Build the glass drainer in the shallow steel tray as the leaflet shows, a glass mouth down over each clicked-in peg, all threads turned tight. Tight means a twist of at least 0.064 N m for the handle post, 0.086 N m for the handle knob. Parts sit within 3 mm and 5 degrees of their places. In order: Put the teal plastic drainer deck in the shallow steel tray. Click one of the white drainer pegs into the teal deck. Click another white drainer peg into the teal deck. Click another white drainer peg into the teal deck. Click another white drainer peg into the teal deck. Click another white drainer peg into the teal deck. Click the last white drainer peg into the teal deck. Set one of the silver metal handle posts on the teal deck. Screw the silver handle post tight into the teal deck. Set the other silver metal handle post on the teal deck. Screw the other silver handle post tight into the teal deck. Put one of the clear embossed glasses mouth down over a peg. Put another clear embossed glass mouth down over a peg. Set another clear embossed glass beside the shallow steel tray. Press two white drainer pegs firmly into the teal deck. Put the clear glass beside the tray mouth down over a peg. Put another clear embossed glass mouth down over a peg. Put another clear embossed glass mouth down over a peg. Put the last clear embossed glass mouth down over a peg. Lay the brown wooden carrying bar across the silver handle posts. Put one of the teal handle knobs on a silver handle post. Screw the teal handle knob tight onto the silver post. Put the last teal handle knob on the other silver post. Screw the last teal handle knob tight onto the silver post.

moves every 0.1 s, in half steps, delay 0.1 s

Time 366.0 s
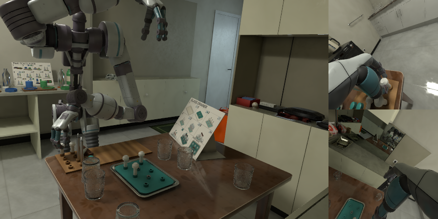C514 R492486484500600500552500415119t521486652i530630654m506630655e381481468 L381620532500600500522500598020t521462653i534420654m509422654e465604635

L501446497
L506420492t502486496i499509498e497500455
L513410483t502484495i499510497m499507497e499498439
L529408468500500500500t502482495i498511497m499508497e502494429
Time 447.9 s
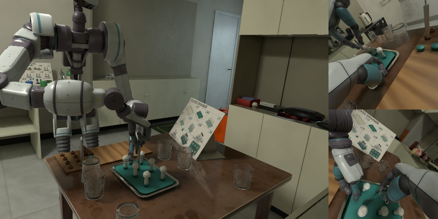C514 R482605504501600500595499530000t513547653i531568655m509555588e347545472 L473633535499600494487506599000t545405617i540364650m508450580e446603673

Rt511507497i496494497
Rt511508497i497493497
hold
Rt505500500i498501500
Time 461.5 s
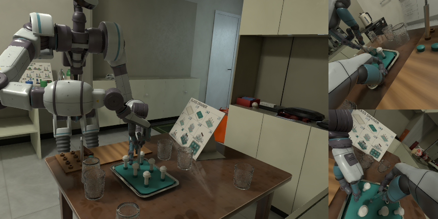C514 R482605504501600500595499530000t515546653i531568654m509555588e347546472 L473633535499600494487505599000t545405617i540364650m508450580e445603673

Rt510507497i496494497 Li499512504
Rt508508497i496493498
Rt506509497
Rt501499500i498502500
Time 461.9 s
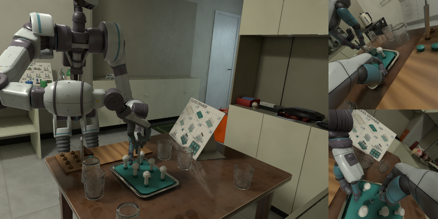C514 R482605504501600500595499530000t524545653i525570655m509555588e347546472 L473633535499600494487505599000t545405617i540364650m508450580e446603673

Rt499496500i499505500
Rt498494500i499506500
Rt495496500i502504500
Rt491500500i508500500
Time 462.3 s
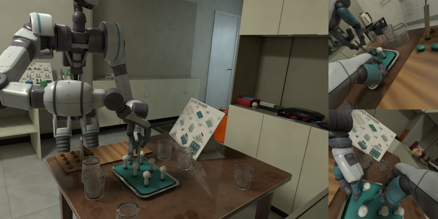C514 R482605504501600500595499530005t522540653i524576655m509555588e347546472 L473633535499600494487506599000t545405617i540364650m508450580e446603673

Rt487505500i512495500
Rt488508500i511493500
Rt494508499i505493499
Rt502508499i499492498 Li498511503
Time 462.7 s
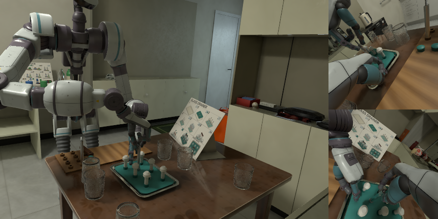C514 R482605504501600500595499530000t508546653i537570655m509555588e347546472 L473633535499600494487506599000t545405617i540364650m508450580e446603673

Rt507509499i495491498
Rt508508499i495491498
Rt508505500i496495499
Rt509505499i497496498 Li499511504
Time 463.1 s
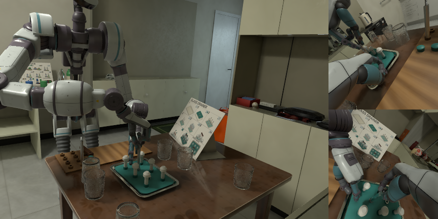C514 R482605504502600500595499530000t511549653i533566654m509555588e347546472 L473633535499600494487506599000t545405617i540364649m508450580e446603673

Rt510505499i497496498
Rt510505498i496496497
Rt511506498i496495498
Rt510507497i495495497
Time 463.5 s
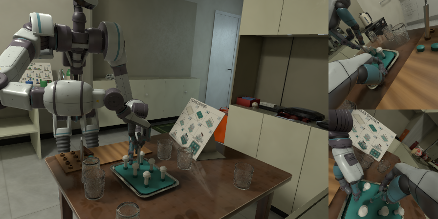C514 R482605504501600500595499530000t516545653i530569654m509555588e347546472 L473633535499600494487505599000t545405617i540364650m508450580e446603673

Rt509508497
Rt507509497 Li499512504
hold
Rt499497500i498503500
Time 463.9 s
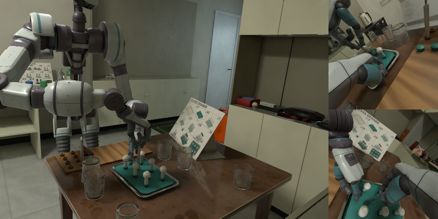C514 R482605504501600500595499530000t524545653i525571654m509555588e347546472 L473633535499600494487505599000t545405617i540364650m508450580e446603673

Rt498494500i498506500
Rt497494500i500505500
Rt493498500i505502500
Rt488503500i510497500
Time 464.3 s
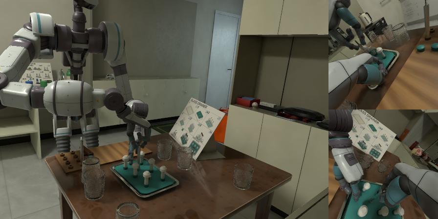C514 R482605504501600500595499530005t521540653i526576654m509555588e347546472 L473633535499600494487505599000t545405617i540364650m508450580e446603673

Rt487507500i512494500
Rt491508500i508493500
Rt499508499i502493499
Rt506509499i497491498
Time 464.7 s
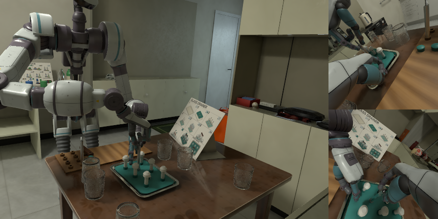C514 R482605504501600500595499530000t508548653i537569654m509555588e347546472 L473633535499600494487506599000t545405617i540364650m508450580e446603673

Rt509509499i495490498 Li499511503
R502502499t509505500i496495499
hold
Rt509504499i497496498
Rt510504499i496496498
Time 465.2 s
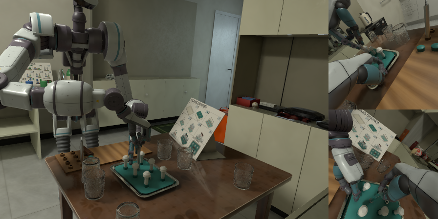C514 R482605504502600500595499530000t511549653i533566654m509555588e347546472 L473633535499600494487506599000t545405617i540364649m508450580e446603673

Rt511505498i495496498
Rt511506498i495496498
Rt512507497i496495497
Rt512508497i497494497
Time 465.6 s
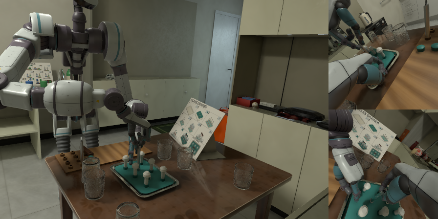C514 R482605504501600500595499530000t514546653i528569655m509555588e347546472 L473633535499600494487505599000t545405617i540364649m508450580e446603673

hold
Rt508507498i500494498
Rt506501499i499500499 Li498512504
Rt506496500i499505500
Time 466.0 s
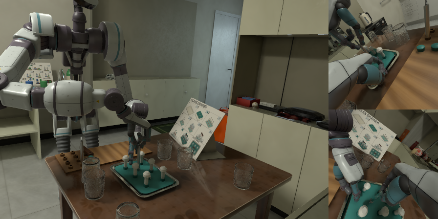C514 R482605504502600500595499530000t517544653i525571654m509555588e347546472 L473633535499600494487505599000t545405617i540364649m508450580e446603673

Rt505495500i499506500
hold
Rt499498500 Li499512504
Ri501500500
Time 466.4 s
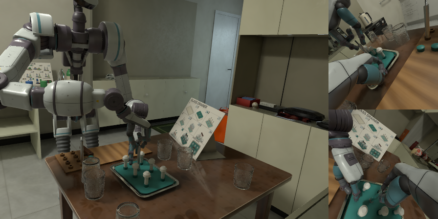C514 R482605504502600500595499530006t522539653i524577654m509555588e347546472 L473633535499600494488505599000t545405617i540364650m508450580e446603673

Rt499500500i500501500
Ri499500500m500500501
Rt500500501i499500501m500499504
Rm500499504
Rm500500504
Rt500504500i500497500
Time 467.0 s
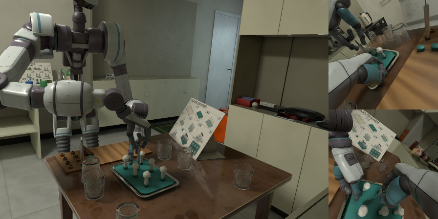C514 R482605504501600500595499530006t521539653i524577655m509554592e347546472 L473633535499600494487506599000t545405617i540364650m508450580e446603673

Rt500506500i501494500
Ri501494500
Rt500505500i501493500
Rt500507497i501492497m500500499
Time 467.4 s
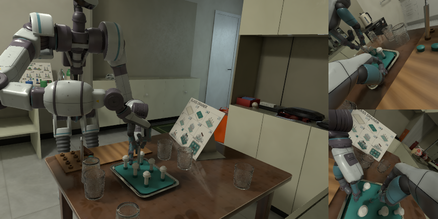C514 R482605504502600500595499530001t522543654i524573656m509554593e347546472 L473633535499600494487506599000t545405617i540364650m508450580e446603673

Rt502519493i503481492m500500496
Rt503530487i505471486
Rt504530487i506470486m500500496
Rm500500496
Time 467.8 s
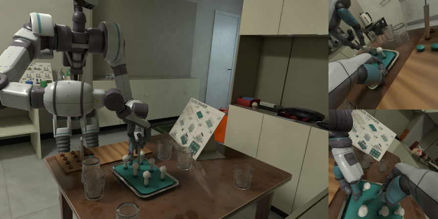C514 R482606504501600500595499530000t522545653i525571655m509555590e347546472 L473633535499600494487506599000t545405617i540364650m508450580e446603673

Rm500500496
Rm500500496
Rm500500496
hold
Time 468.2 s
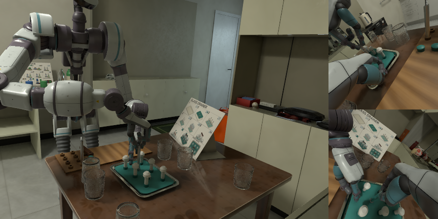C514 R482606504502600500595499530000t521545652i524571655m509555585e347546472 L473633535499600494487505599000t545405617i540364650m508450580e446603673

R501500497500506500500m500500496
R501500497500514500500
R501500497500520500500
R502500499500526500500m500501498
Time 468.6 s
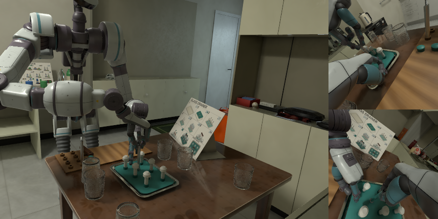C514 R482606504502600500597498523000t520545652i524571655m509555580e346547473 L473633535499600494487505599000t545405617i540364650m508450580e446603673

R502500499500530500500
R501500497500530500500
R503500497498528501500t507526490i505474489
R503500497498526501500t507522492i504478491m500500499
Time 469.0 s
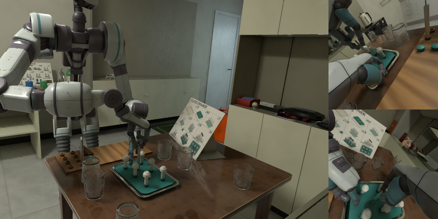C514 R482606504502600500600498503000t518545652i524570655m509556579e345552475 L473633535499600494487505599000t545405617i540364649m508450580e446603673

R503500497500522500500t508525491i504476490e503510508
R501500497500516500500t507528489i505473488
Rt507530488i505472487
Rt508530488
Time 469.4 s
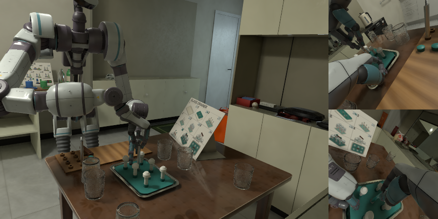C514 R483606505502600500599498488000t519545652i525569654m509556578e345554477 L473633535499600495487505599000t545405617i540364650m508450580e446603673

hold
hold
Rt505521493i501481492
Rt502506498i500494498
Rt500499500i501500500
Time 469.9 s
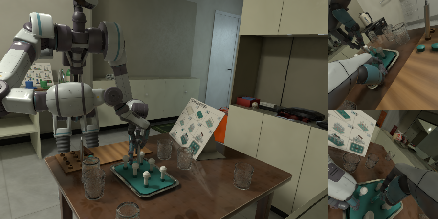C514 R483605505502600500599498488000t520545653i525568654m509556578e345554477 L473633535499600494487505599000t545405617i540363649m508450580e446603673

Ri501501500
hold
Rt500500499i500501500
Rt500498500i500503500 Li498513505
Rt501493500i499508500m500499505
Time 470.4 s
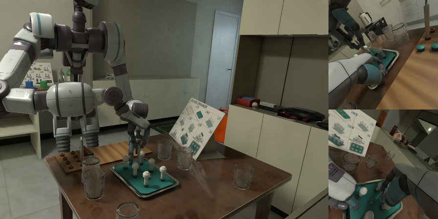C514 R483605504502600499599498488001t520542652i527571655m509556578e345554477 L473633535499600494487505599000t545405617i540364650m508450580e446603673

Rt501491500i498511500m500499507
R502504499501502502500t501494500i497509500m500500507 Li499511504
R502502499t501498500i498503500m500500508
R502502499500500500500i498500500m500500507 Li499511503
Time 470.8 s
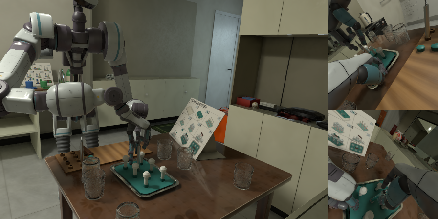C514 R483605504501600500599499487013t521535653i524581655m509555587e345554477 L473633535499600494487506599000t545405617i540364650m508450580e445603673

Rm500500503 Li499511503
Rm500500503
R501500497500496500500 Li499512503
R501500497500486500500
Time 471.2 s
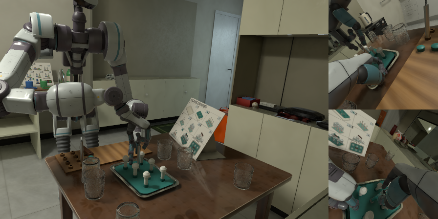C514 R482605504501600499599498489012t521535653i523581655m509554592e345554477 L473633535499600494487506599000t545405617i540364650m508450580e446603673

R501502497500474500500m500500501
R499502498501460502500 Li499513504
R501500497500452500500
R502500495502458499500
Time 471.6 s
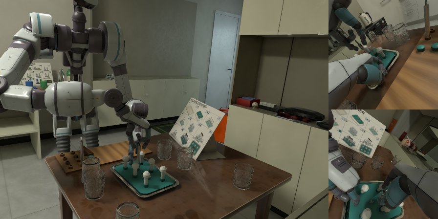C514 R482605504501600499599499515012t522535653i523581655m509554593e346548473 L473633535499600494487505599000t545405617i540364649m508450580e445603673

R502502495502470499500
R501500497502484499500
R502500499501494502500
hold
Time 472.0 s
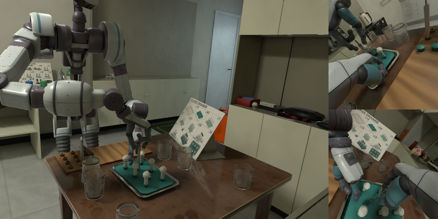C514 R482605504502600500596499529012t522535653i523581655m509554593e347545472 L473633535499600494487506599000t545405617i540364649m508450580e445603673

hold
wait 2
R500502500
hold
Li498513505
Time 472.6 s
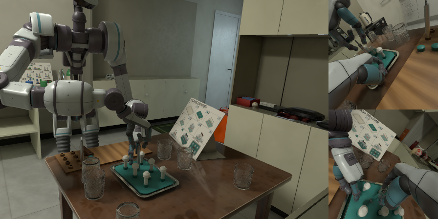C514 R482605504501600500596499530012t522535653i523581655m509554593e347545472 L473633535499600494487505599000t545405617i540364649m508450580e445603673

R502502499
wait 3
R503502497t500499500i500501500 Li499512504
R502502495t500502500i500497500
Rt500503500i501496500 Li499512503
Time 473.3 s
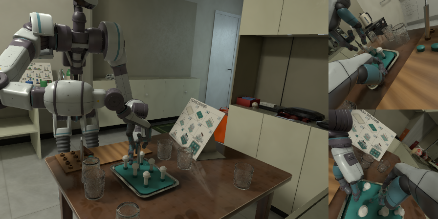C514 R482606504501600500596499529012t521535653i523581655m509554593e347545472 L473633535499600494487506599000t545405617i540364650m508450580e446603673

Li499511503
Rt500503500i501496500 Li499512503
Ri500496500
Rt500502500i500496500
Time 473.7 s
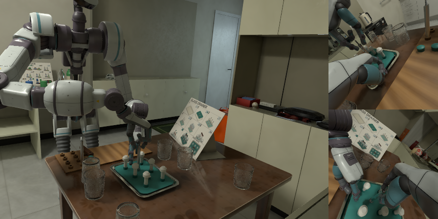C514 R482606504501600500596499529005t522539653i524575655m509554593e347545472 L473633535499600494487505599000t545405617i540364649m508450580e446603673

Rt500503500i500496500
Ri500496500
Rt500503501i500501500
Rt500503501 Li499513504
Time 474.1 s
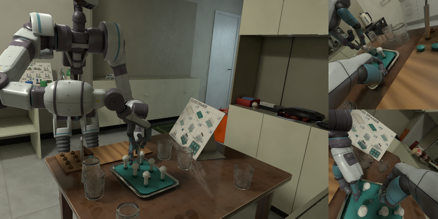C514 R483605504501600500596499529002t522541653i524573655m509554593e347545472 L473633535499600494487505599000t545405617i540364649m508450580e446603673

Rt500505498i501492497m500500499
Rt501516494i503479493m500500496
Rt502520492i504477492
Rt502515495i503484495m500500496
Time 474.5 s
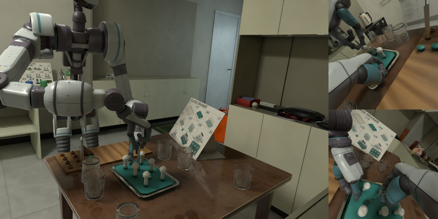C514 R483606504501600500596499530000t522543653i524571654m509555589e347545472 L473633535499600494487506599000t545405617i540364649m508450580e445603673

Rt502516494i503483494m500500496
Rm500500496
Rm500500496
Rm500500496
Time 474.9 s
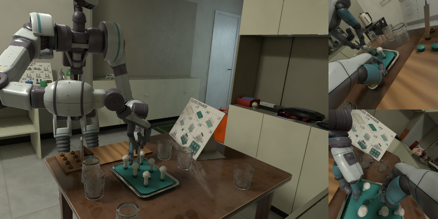C514 R483606504501600500596499529000t522543652i525571655m509555585e347545472 L473633535499600494487505599000t545405617i540364649m508450580e445603673

Li498513505
R500500500500504500500t502516495m500500496
R500500500500510500500
R500500500500518500500
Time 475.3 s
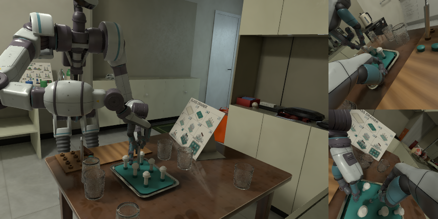C514 R483606504501600500596499526000t522543652i525570655m509555580e346546472 L473633535499600494487506599000t545405617i540364650m508450580e446603673

R500500500500526500500t502519493i503480492m500501498e494508502 Li498512504
R500500500500530500500t504522492i504477491m500501499 Li499511503
R502500499500530500500t505525490i505475489
R501500497500532500500t506528489i505472487 Li499511503
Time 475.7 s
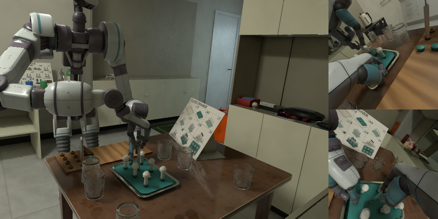C514 R483606504501600500600499506000t519543652i525570654m509556579e345549474 L473633535499600494487506599000t545405617i540364650m508450580e446603673

R502500499500532500500t507528489 Li499512503
R501500497500528500500
R499500498498522501500t508525491i504477490
R500500500498512501500t508518494i502483493m500501499 Li498513504
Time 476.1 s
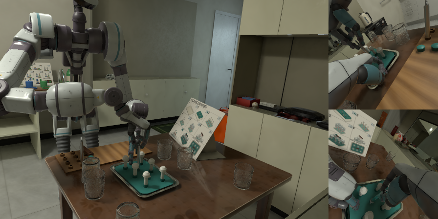C514 R483606504502600500599498486000t519544652i525569654m509556579e345554477 L473633535499600494487505599000t545405617i540363649m508450580e446603673

R501500497t507512496i501488495 L499522504
Rt507516495i503485494
Rt505519494i503482493
Rt505522492i504478491 Li498513505
R499500498501504502500t505526490i504474489m500499501
